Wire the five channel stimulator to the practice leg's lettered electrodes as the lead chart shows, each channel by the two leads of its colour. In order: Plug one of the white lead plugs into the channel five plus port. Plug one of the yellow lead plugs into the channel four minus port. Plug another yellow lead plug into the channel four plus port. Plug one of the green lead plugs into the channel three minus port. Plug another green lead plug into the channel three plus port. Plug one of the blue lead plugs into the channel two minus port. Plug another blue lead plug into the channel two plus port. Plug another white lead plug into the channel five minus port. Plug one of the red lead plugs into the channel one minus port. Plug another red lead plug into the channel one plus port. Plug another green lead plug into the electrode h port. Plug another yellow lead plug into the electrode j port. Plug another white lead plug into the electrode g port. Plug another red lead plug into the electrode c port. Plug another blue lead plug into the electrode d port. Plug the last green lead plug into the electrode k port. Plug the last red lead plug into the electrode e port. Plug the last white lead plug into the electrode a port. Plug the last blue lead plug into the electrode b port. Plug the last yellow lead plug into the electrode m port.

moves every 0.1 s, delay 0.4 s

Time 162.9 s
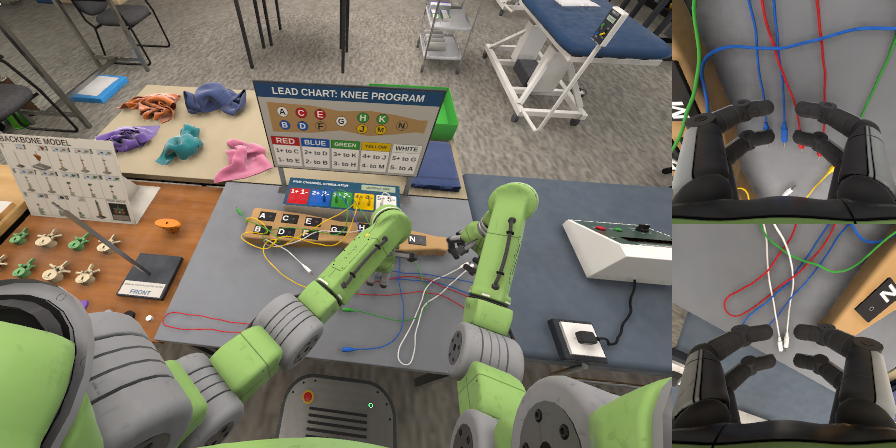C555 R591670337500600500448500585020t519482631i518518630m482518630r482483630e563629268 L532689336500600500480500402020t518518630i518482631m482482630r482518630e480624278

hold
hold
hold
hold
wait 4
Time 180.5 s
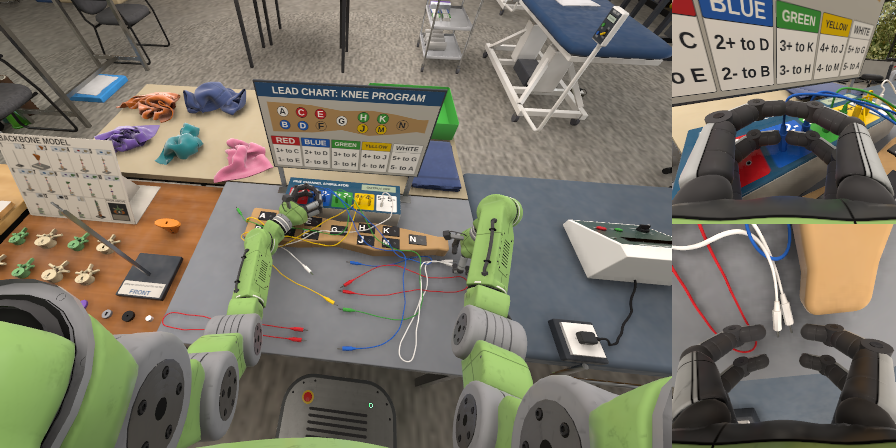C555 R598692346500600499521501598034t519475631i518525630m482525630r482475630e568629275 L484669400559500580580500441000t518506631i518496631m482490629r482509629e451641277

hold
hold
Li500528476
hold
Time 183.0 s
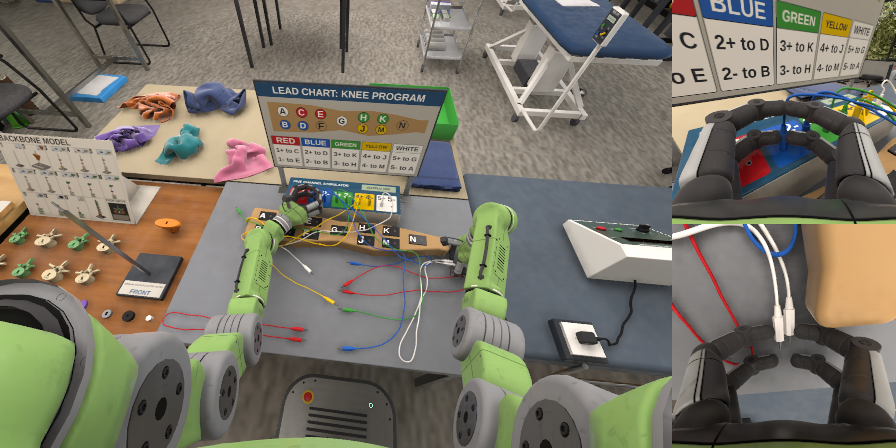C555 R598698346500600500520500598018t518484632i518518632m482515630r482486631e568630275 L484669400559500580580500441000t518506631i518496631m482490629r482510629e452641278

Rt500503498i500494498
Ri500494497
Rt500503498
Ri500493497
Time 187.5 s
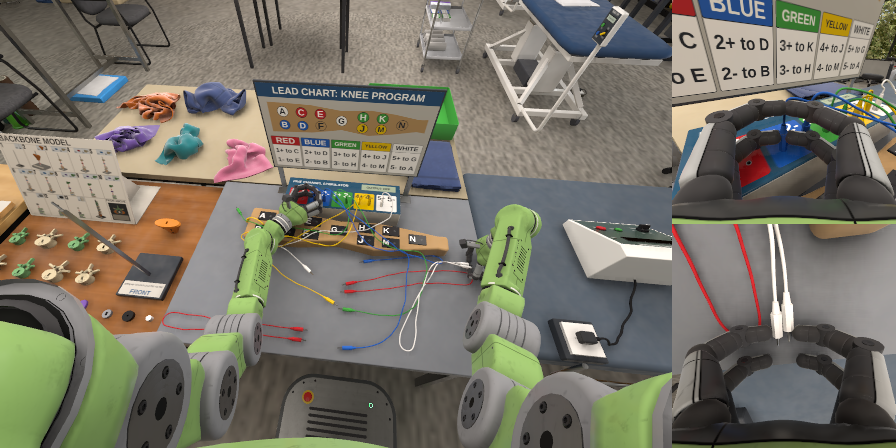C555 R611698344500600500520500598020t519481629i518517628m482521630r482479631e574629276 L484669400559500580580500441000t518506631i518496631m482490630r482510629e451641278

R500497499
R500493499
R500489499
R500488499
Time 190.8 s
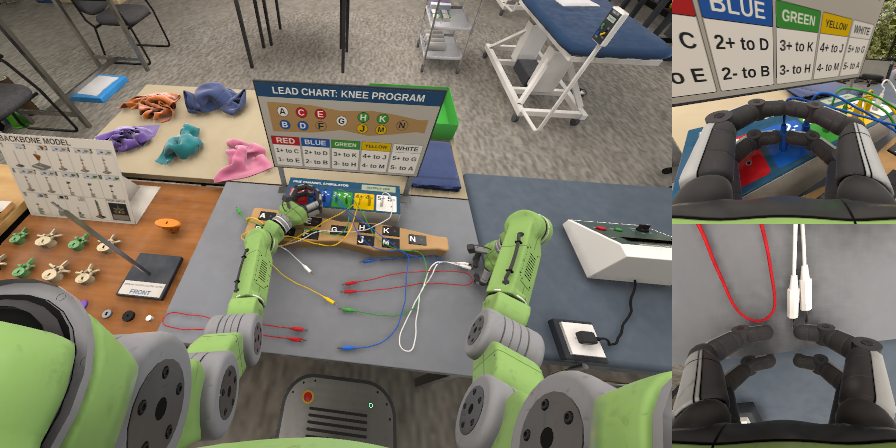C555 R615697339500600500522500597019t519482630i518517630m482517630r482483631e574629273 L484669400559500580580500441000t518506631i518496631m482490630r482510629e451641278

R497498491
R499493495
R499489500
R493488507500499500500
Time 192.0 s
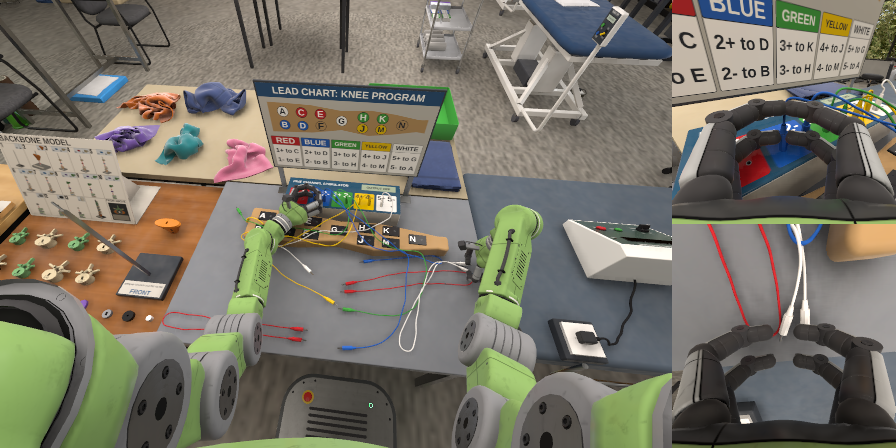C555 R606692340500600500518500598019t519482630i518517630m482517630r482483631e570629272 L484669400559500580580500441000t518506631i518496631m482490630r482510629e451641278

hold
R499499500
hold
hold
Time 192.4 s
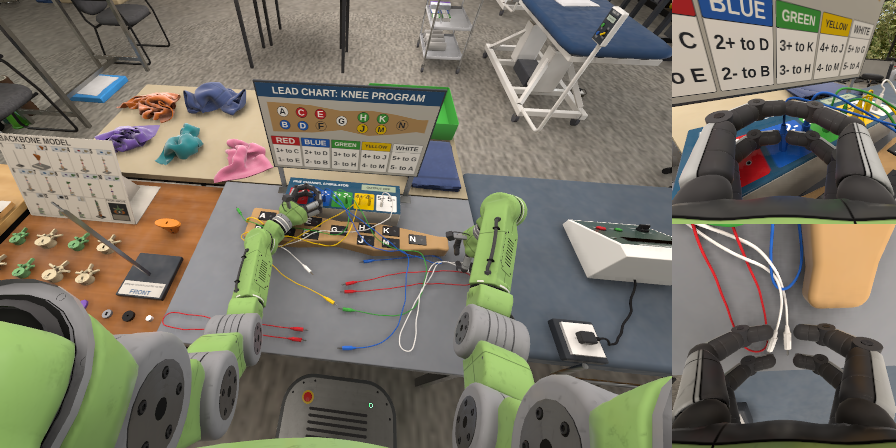C555 R599689347500600500514500599019t519482630i518517630m482517630r482483631e568627275 L484669400559500580580500441000t518506631i518496631m482490630r482510629e451641278

hold
R507501499501500507500
R515503498502500513500
R519504498502500516500
R518505498502499516500
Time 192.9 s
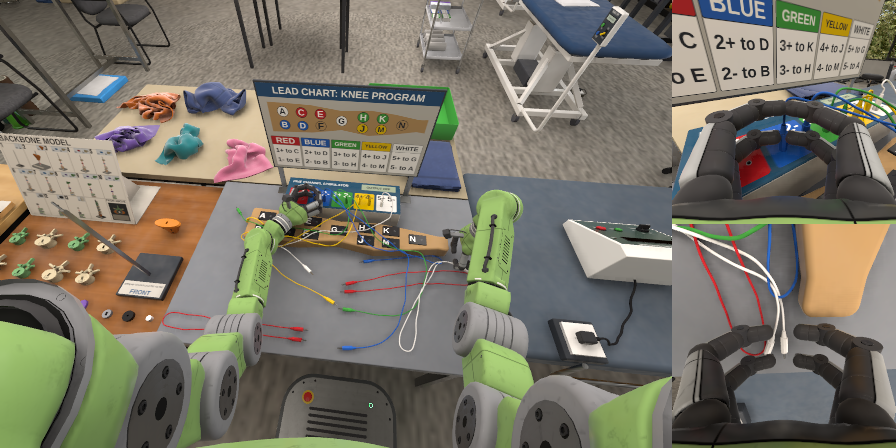C555 R597688347500600500513500599019t519482630i518517630m482517630r482483631e568627276 L484669400559500580580500441000t518506631i518496631m482490630r482510629e451641278

R517504498503499516500
R516505498503500514500
R510508498502500509500
R503511498
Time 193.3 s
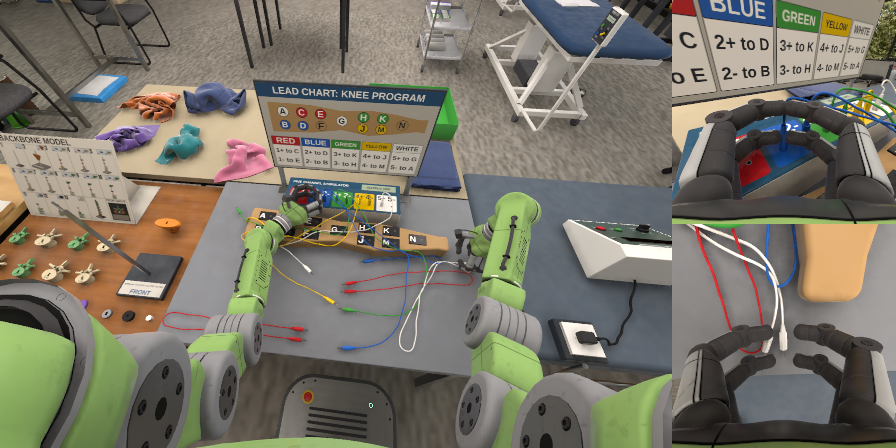C555 R602690347485599501513500599019t519482630i518517630m482517630r482483631e574624278 L484669400559500580580500441000t518506631i518496631m482490630r482510629e451641278

R499510499
R498507499
R492503500
R486501500
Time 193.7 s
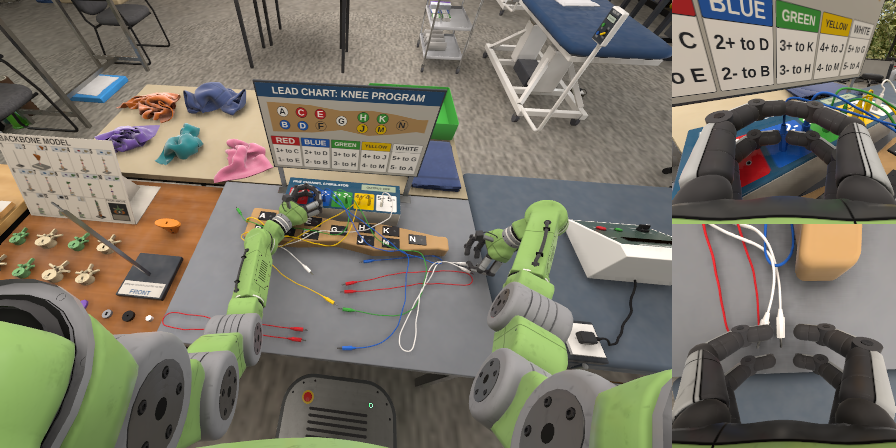C555 R607693347466594504512500599019t519482630i518517630m482517630r482483631e584620282 L484669400559500580580500441000t518506631i518496631m482490630r482510629e451641278

R484500500
R486500499
R489500498
R493500498
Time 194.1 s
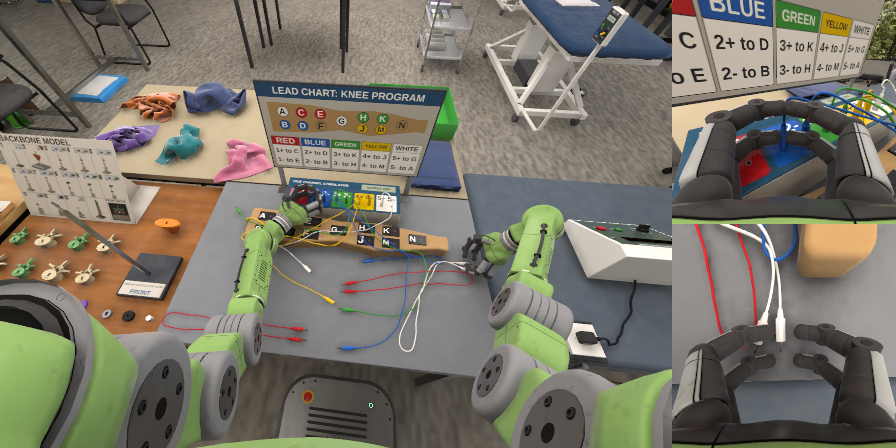C555 R606696347466594504512500599019t519482630i518517630m482517630r482483631e584621282 L484669400559500580580500441000t518506631i518496631m482490630r482510629e451641278

R496501499
R498501499
R499501499
Rr500499501
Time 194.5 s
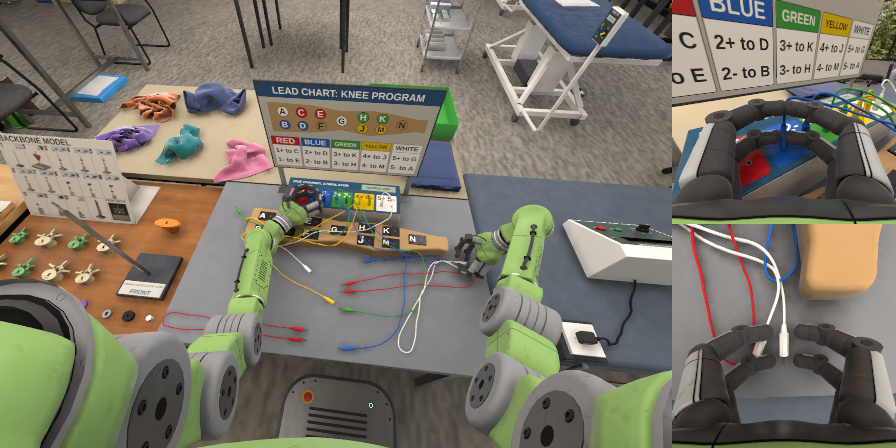C555 R601696347466594505512499599019t519482630i518517630m482517630r482483630e580623281 L484669400559500580580500441000t518506631i518496631m482490630r482510629e451641278

hold
hold
Rm500501501
hold
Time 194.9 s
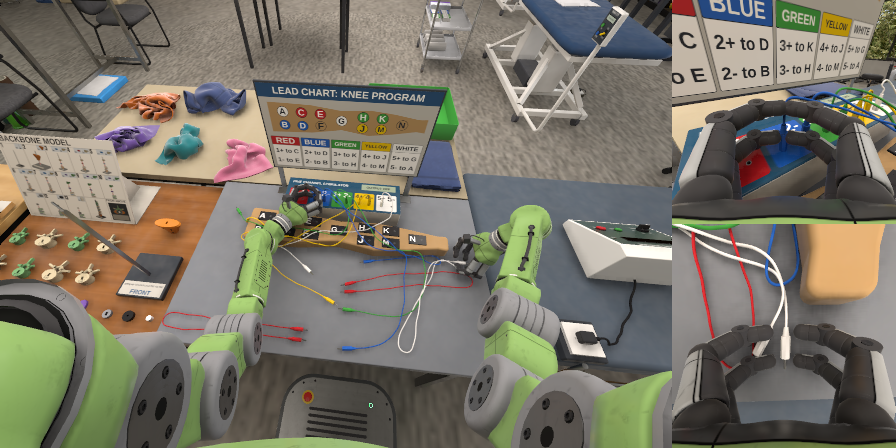C555 R600696347466594505512499599019t519482630i518517630m482517630r482483630e580623281 L484669400559500580580500441000t518506631i518496631m482490630r482510629e451641278

hold
R496501499r500499502
R494500500
R492500501e497503501
R493500501m500501501e497503501
R495501500e499502501
R497502499e500500501
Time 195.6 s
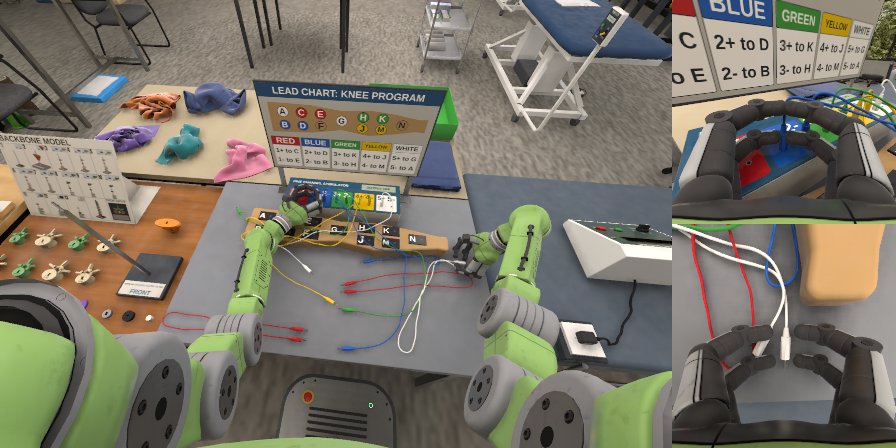C555 R599696348466594504512500599019t519482630i518517630m482517630r482483630e580623281 L484669400559500580580500441000t518506631i518496631m482490630r482510629e451641278

Re500500501
Rr500498501
hold
Rr500498502
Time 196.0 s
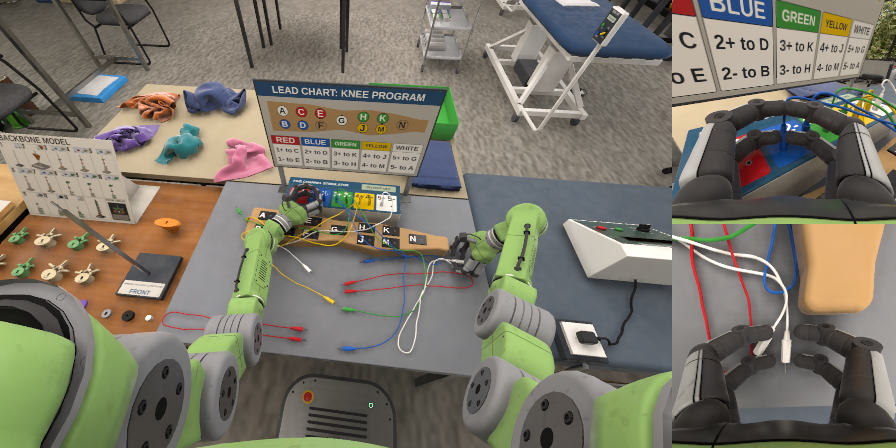C555 R598696348467594504512500599019t519482630i518517630m482518631r482483631e578624280 L484669400559500580580500441000t518506631i518496631m482490630r482510630e451641278

hold
Rr500498502
Rt500503500i500497500m500498501r500502501
R497502500t500505500i500495500m500495500r500505500
R495502500
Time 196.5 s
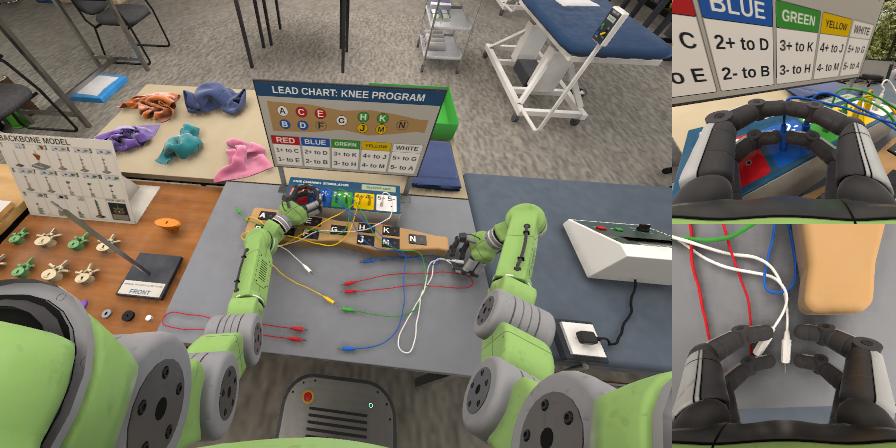C555 R598696348467594505512499599019t519482630i518517630m482517630r482483630e578624280 L484669400559500580580500441000t518506631i518496631m482490630r482510629e451641278

Rt500503500i500495500m500495500r500505500
R498501499t500503500i500495500m500496500r500504500
Ri500495500m500501501r500499501
Rt500503500i500495500
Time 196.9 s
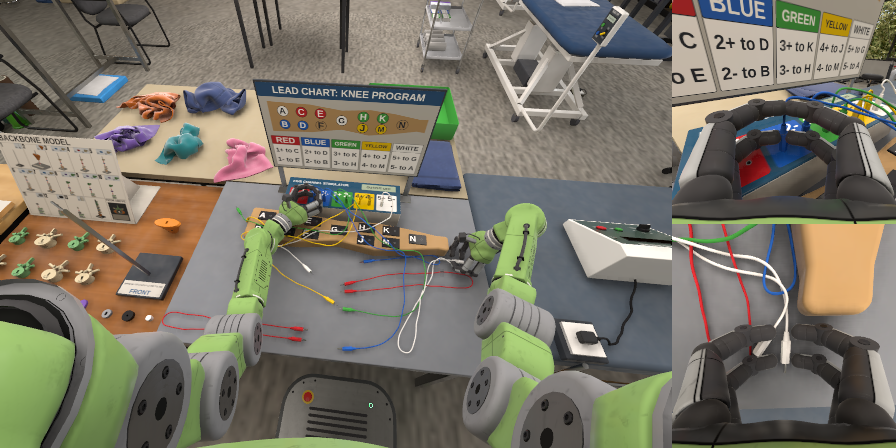C555 R597696349467594504512499599012t519486630i518514631m482514630r482486630e578624281 L484669400559500580580500441000t518506631i518496631m482490630r482510629e451641278

Rt500504500i500495500
Ri500496500
Rt500504500
Rt500499500i500499499m500500501r500500501
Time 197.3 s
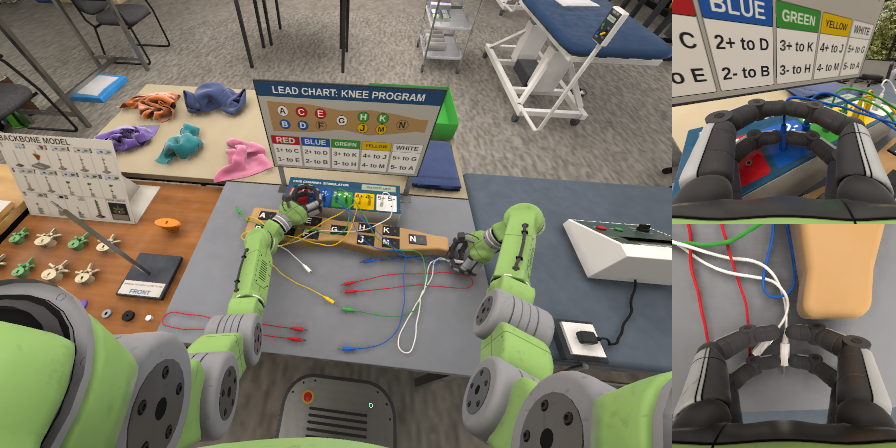C555 R597696349466594504512499599003t519489630i518509631m482512630r482488630e578624281 L484669400559500580580500441000t518506631i518496631m482490630r482510629e451641278

Rt500501498i500495497m500497499r500503499
Rt500501498i500496497r500502499
Rt500505497i500492495m500492497r500507497
Rt500502499i500497498m500497499r500502499
Ri500497499r500502500
Rt500501500
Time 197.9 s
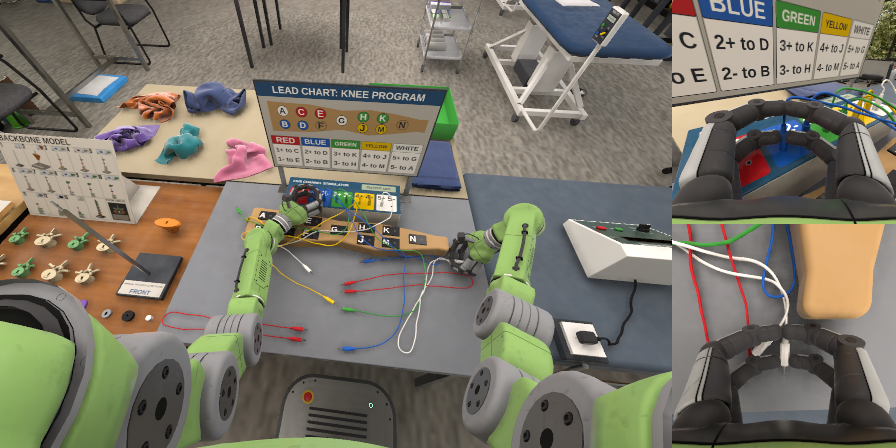C555 R597696349466594505512499599000t519492630i518505630m482512630r482488630e578624281 L484669400559500580580500441000t518506631i518496631m482490630r482510629e451641278

Ri500498499
hold
R499498499t500501499
R500496500
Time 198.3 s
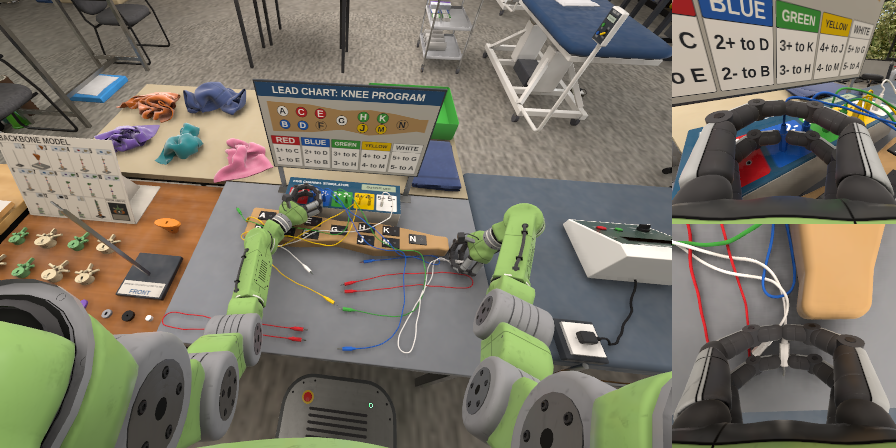C555 R597696349466594505512499599000t519492630i518505630m482511630r482489629e578624281 L484669400559500580580500441000t518506631i518496631m482490630r482510629e451641278

R506495505500497500500
R513496510500494500500m500498499
R516497512500492500500
R516497512500492500500
R515496513500492500500r500502499
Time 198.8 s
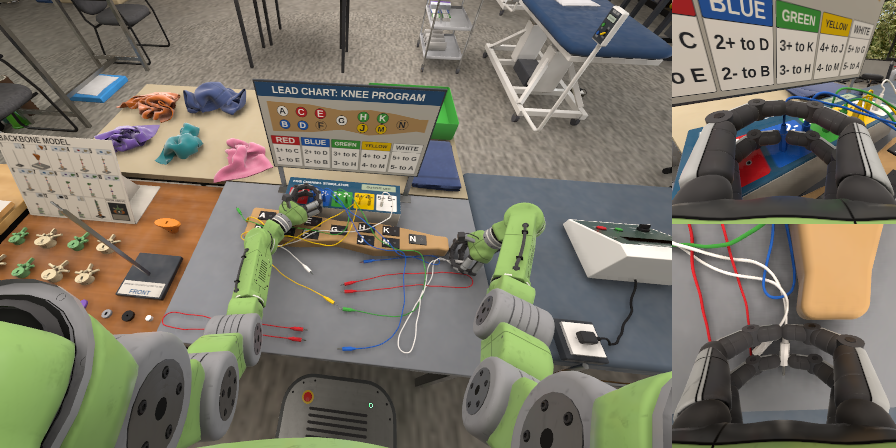C555 R597696349466594504511500599000t519492630i518505630m482511630r482488630e578624281 L484669400559500580580500441000t518506631i518496631m482490630r482510630e451641278

R514497511500493499500
R509500506501496499500
R503503501
Rt500504500i500500501m500497501r500503501
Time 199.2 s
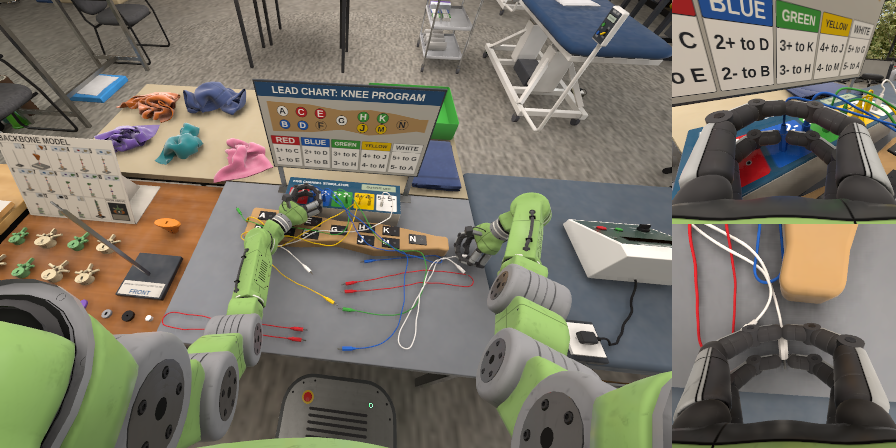C555 R603695354465594500500500600000t519492630i518505630m482510629r482489630e584617289 L484669400559500580580500441000t518506631i518496631m482490630r482510629e451641277

Ri500500501
Ri500499500m500497501r500504501
Rt500500499m500500501r500500501
Rt500502498i500495497m500498499r500503498
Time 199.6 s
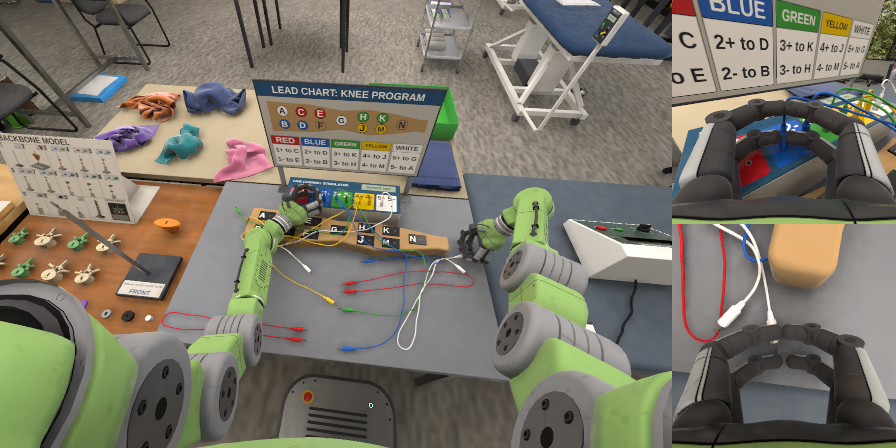C555 R606695357466594498495500600000t519492630i518505630m482509629r482491629e589610296 L484669400559500580580500441000t518506631i518496631m482490630r482510629e451641277

Rm500497498
hold
R498499499
Rm500498499
hold
R499498498t500502498
Ri500497497
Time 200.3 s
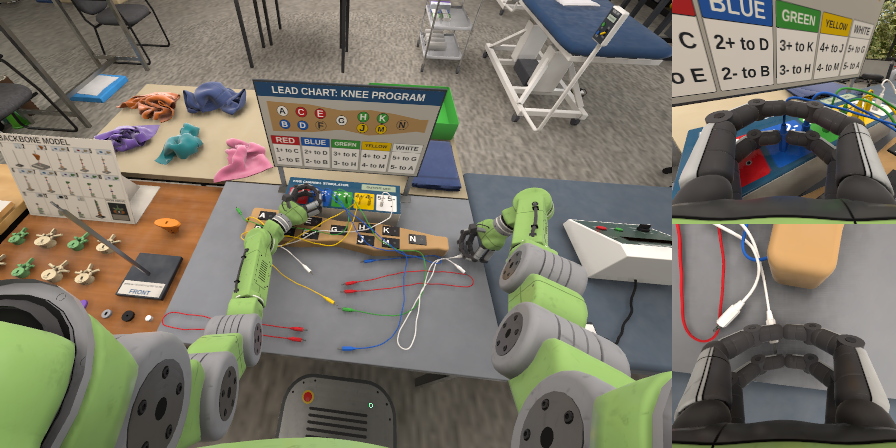C555 R606696357466594499495500600000t519493631i518505631m482507630r482494630e589610296 L484669400559500580580500441000t518506631i518496631m482490630r482510629e451641277

Rt500500499i500498498m500499499r500501499
Rt500495500i500505499m500504500r500496500
Rt500490500i500511500m500509500r500491500
Rt500490500i500513500m500510501r500490501
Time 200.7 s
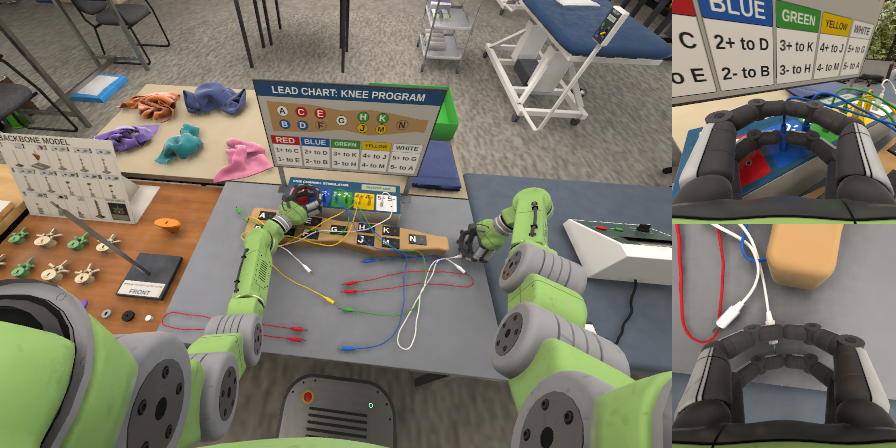C555 R606696357466594499495500600000t519493630i518505631m482507630r482494630e589610296 L484669400559500580580500441000t518506631i518496631m482490630r482510629e451641277

hold
hold
Ri500501500r500498500
hold
